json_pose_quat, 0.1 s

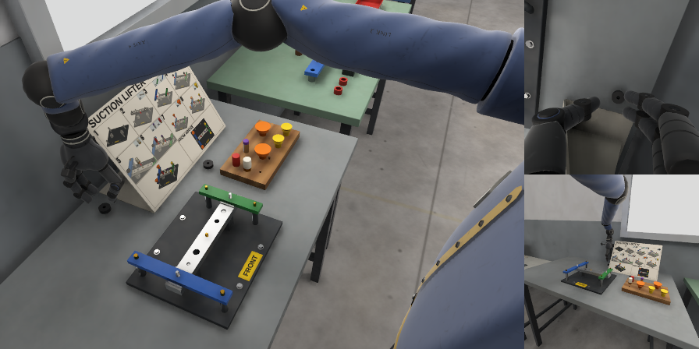R 943 168 84, -3 1 -100, 90 44 -2, 39, tips 0 -31 176, 15 30 178, -15 30 178. Base. Camera 180 466 856, 43 -56 -71, -79 -61 0
{"arm": {"position": [0.943, 0.168, 0.084], "rotation": [0.013, -0.530, -0.848, 0.004], "gripper": 0.039, "thumb": [0.000, -0.031, 0.176], "index": [0.015, 0.030, 0.178], "middle": [-0.015, 0.030, 0.178]}, "base": [0.000, 0.000, 0.000]}

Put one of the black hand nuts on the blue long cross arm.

{"arm": {"position": [0.958, 0.168, 0.068], "rotation": [0.004, -0.554, -0.833, 0.003]}}
